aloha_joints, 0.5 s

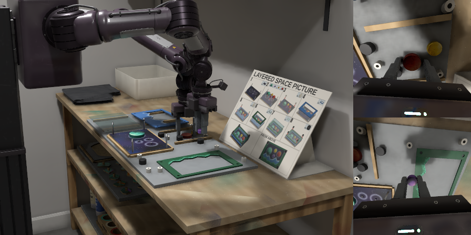R joints 98 27 -119 86 -65 9 -40, 523 -144 101, 0 0 -100, 17 -99 0, 23. L joints 86 2 -121 58 -61 12 48, 556 33 27, 0 0 -100, 98 -22 0, 52. Torso joints 788. Base. Camera -229 -1536 609, 41 87 -28, 90 -43 0
[1.509, 0.037, -2.104, 1.014, -1.071, 0.216, 0.831, 0.47, 1.716, 0.464, -2.071, 1.509, -1.142, 0.154, -0.695, 0.21, 0.788, 0.000, 0.000, 0.000]

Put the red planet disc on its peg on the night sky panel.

[1.509, 0.034, -2.105, 1.008, -1.073, 0.219, 0.829, 0.05, 1.716, 0.464, -2.071, 1.509, -1.142, 0.155, -0.695, 0.00, 0.788, 0.000, 0.000, 0.000]
